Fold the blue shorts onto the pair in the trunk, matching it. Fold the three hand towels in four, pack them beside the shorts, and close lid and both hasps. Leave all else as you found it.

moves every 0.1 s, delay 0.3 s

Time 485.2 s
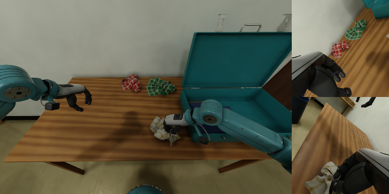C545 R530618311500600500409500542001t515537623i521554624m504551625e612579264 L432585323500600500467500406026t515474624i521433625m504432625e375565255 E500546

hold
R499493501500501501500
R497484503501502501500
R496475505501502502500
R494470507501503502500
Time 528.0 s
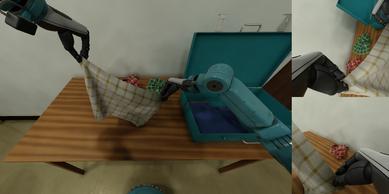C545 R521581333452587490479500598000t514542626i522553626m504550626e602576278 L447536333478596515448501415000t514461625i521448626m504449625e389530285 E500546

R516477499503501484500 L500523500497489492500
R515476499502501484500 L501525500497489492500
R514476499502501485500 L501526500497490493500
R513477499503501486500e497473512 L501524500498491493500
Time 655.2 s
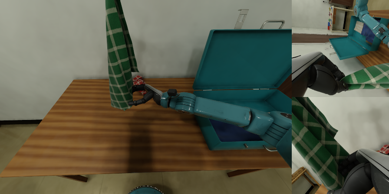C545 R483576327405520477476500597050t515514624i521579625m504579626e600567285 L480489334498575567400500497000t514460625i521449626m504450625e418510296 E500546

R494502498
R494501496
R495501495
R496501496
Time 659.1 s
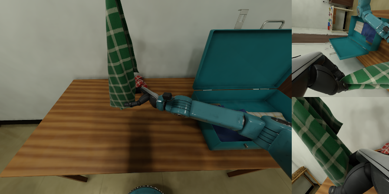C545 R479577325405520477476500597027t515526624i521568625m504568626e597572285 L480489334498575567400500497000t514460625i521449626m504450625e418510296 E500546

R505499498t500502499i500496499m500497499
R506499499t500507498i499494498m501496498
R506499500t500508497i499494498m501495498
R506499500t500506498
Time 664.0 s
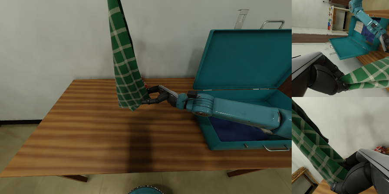C545 R498575325405520477476500597014t515532625i521561626m504561625e612560279 L480489334498575567400500497000t514460625i521449626m504450625e418510296 E500546

hold
hold
hold
hold
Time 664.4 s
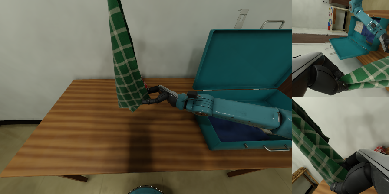C545 R498575325405520477476500597014t515532625i521561626m504561625e612560279 L480489334498575567400500497000t514460625i521449626m504450625e418510296 E500546

hold
hold
hold
hold
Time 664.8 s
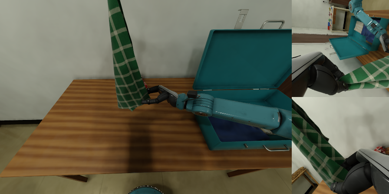C545 R498575325405520477476500597014t515532625i521561626m504561625e612560279 L480489334498575567400500497000t514460625i521449626m504450625e418510296 E500546

hold
hold
hold
hold
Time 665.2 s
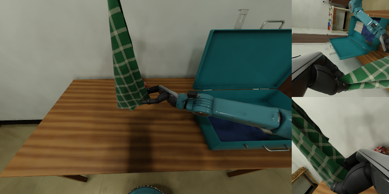C545 R498575325405520477476500597014t515532625i521561626m504561625e612560279 L480489334498575567400500497000t514460625i521449626m504450625e418510296 E500546

hold
hold
hold
hold
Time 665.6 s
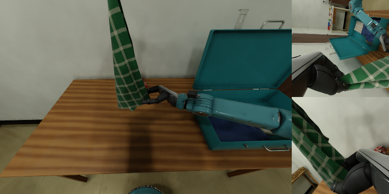C545 R498575325405520477476500597014t515532625i521561626m504561625e612560279 L480489334498575567400500497000t514460625i521449626m504450625e418510296 E500546

hold
hold
hold
R501500500
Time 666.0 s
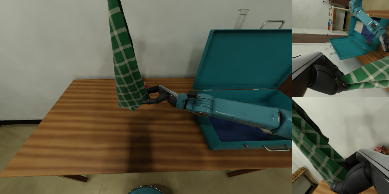C545 R498575325405520477476500597014t515532625i521561626m504561625e612560279 L480489334498575567400500497000t514460625i521449626m504450625e418510296 E500546

R503499501
R505498501
R506498502
R506498502
R506498502
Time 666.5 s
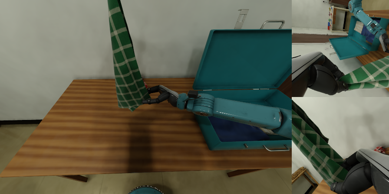C545 R498575325405520477476500597014t515532625i521561626m504561625e613559279 L480489334498575567400500497000t514460625i521449626m504450625e418510296 E500546

R506498502
R506499502
R504499501
R502499500
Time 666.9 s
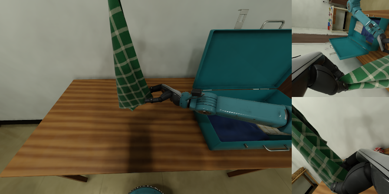C545 R501574325405520477476500597014t515532625i521561626m504561625e614556278 L480489334498575567400500497000t514460625i521449626m504450625e418510296 E500546

R501500500
hold
hold
hold
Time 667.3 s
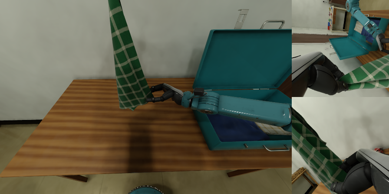C545 R503574326405520477476500597014t515532625i521561626m504561625e615554278 L480489334498575567400500497000t514460625i521449626m504450625e418510296 E500546

hold
hold
hold
hold
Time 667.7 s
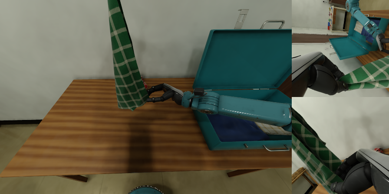C545 R503574326405520477476500597014t515532625i521561626m504561625e615553278 L480489334498575567400500497000t514460625i521449626m504450625e418510296 E500546

hold
hold
hold
hold
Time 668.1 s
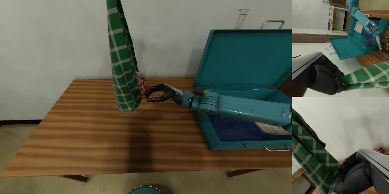C545 R503574326405520477476500597014t515532625i521561626m504561625e615553278 L480489334498575567400500497000t514460625i521449626m504450625e418510296 E500546

hold
hold
hold
hold
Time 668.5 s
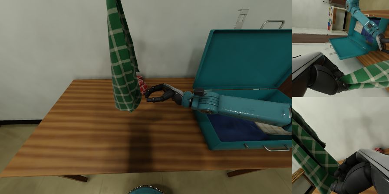C545 R503574326405520477476500597014t515532625i521561626m504561625e615553278 L480489334498575567400500497000t514460625i521449626m504450625e418510296 E500546

hold
hold
hold
hold
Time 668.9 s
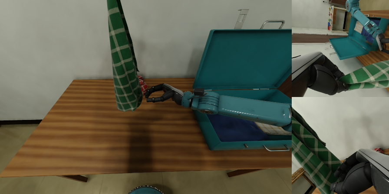C545 R503574326405520477476500597014t515532625i521561626m504561625e615553278 L480489334498575567400500497000t514460625i521449626m504450625e418510296 E500546

hold
hold
hold
hold
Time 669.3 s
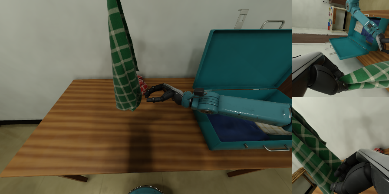C545 R503574326405520477476500597014t515532625i521561626m504561625e615553278 L480489334498575567400500497000t514460625i521449626m504450625e418510296 E500546

hold
hold
hold
hold
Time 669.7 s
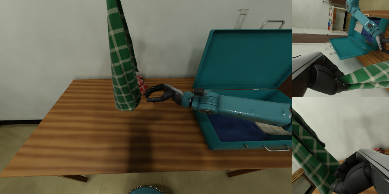C545 R503574326405520477476500597014t515532625i521561626m504561625e615553278 L480489334498575567400500497000t514460625i521449626m504450625e418510296 E500546

hold
hold
Rt500503500i500498500m500499500
Rt500507500i500494500m500495500
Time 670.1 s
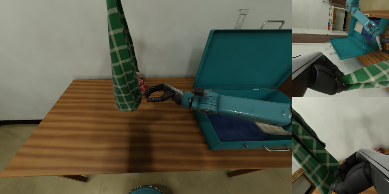C545 R503574326405520477476500597014t515532625i521561626m504561625e615553278 L480489334498575567400500497000t514460625i521449626m504450625e418510296 E500546

hold
Rt500506500i500494500m500495500
Rt500506500i500494500m500495500
Rm500495500
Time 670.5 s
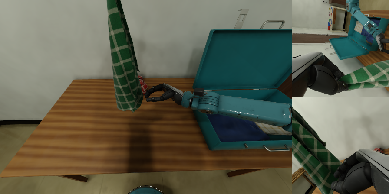C545 R503574326405520477476500597007t515536625i521558626m504559625e615553278 L480489334498575567400500497000t514460625i521449626m504450625e418510296 E500546

Ri500497499m500498500
Rt500506498i499495498m500499499
Rt501508497i499494498m500499499
Rt501506498i500498499m500499500
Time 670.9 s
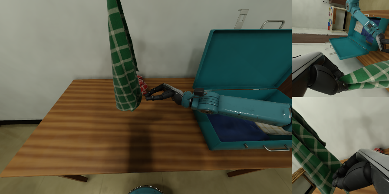C545 R503574326405520477476500597000t515541625i522552626m504553625e615553278 L480489334498575567400500497000t514460625i521449626m504450625e418510296 E500546

hold
Ri500498499
Rt501505499i500499500
Rt501504499i500501500
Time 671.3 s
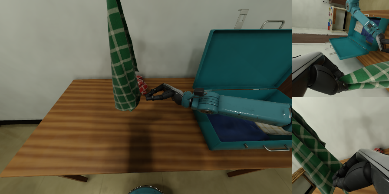C545 R503574326405520477476500597000t514541625i521550625m504552625e615553278 L480489334498575567400500497000t514460625i521449626m504450625e418510296 E500546

hold
hold
hold
Rt501503499
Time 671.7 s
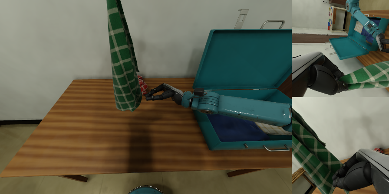C545 R503574326405520477476500597000t514541625i522550626m504552625e615553278 L480489334498575567400500497000t514460625i521449626m504450625e418510296 E500546

hold
hold
hold
hold
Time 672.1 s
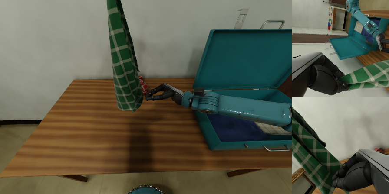C545 R503574326405520477476500597000t514541625i521549625m504552625e615553278 L480489334498575567400500497000t514460625i521449626m504450625e418510296 E500546

hold
hold
hold
Rt501504498
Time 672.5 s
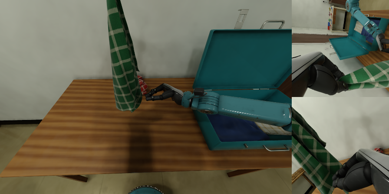C545 R503574326405520477476500597000t514540625i521549625m504552625e615553278 L480489334498575567400500497000t514460625i521449626m504450625e418510296 E500546

hold
hold
Rt501505499
Rt501505499i501503501
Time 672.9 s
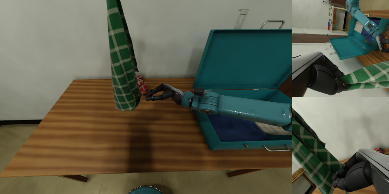C545 R503574326405520477476500597000t514540625i521549625m504552625e615553278 L480489334498575567400500497000t514460625i521449626m504450625e418510296 E500546

R501500498t501498500i501509502m500506500
R502501496500499500500t500485500i502517502m500516501
R503503494t501478500i502525501m500520501
R503503494500498500500t500479500i500521499m500514500
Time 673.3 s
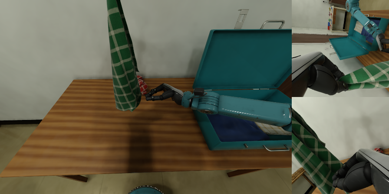C545 R503574326405520477476500597000t514541624i522550626m504552625e615553278 L480489334498575567400500497000t514460625i521449626m504450625e418510296 E500546

R500503497i499514498m500511499
R497502502500498500500
R494502505i499501499m500504500
R494501507
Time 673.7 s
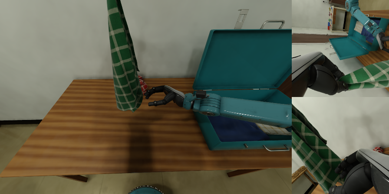C545 R504575324405521475474500597036t514521625i523573627m504570626e616553277 L480489334498575567400500497000t514460625i521449626m504450625e418510296 E500546

R493501507t501501500i499499500
R493500508t501501500
R493500507
R493500507
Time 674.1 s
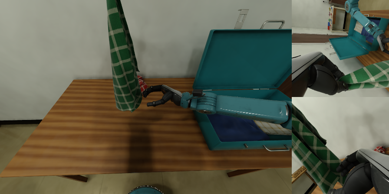C545 R501576326406520473473500596043t514517624i522576625m504575625e614552280 L480489334498575567400500497000t514460625i521449626m504450625e418510296 E500546

R492501506
R492500505
R492500505
R491500504
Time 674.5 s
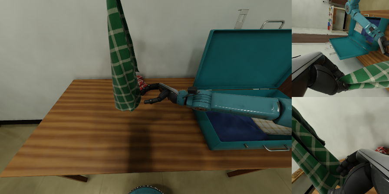C545 R498576329406520473473500596042t515518624i521575626m504575625e611552283 L480489334498575567400500497000t514460625i521449626m504450625e418510296 E500546

R490501502
R490500502
R490500501
R490500501
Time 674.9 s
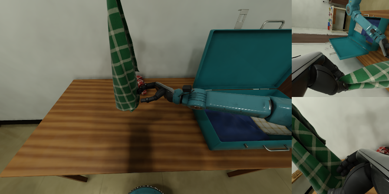C545 R495576330406521473473500596042t515518624i521575626m504575625e608553285 L480489334498575567400500497000t514460625i521449626m504450625e418510296 E500546

R490501500
R491501501
R491501499
R491500498
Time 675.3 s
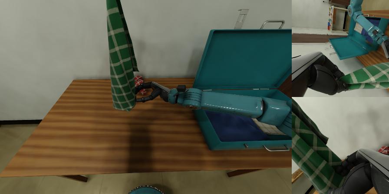C545 R490576331406521473473500596042t515518624i521575626m504575625e605556287 L480489334498575567400500497000t514460625i521449626m504450625e418510296 E500546

R491500497
R491501495
R492501495
R494500495
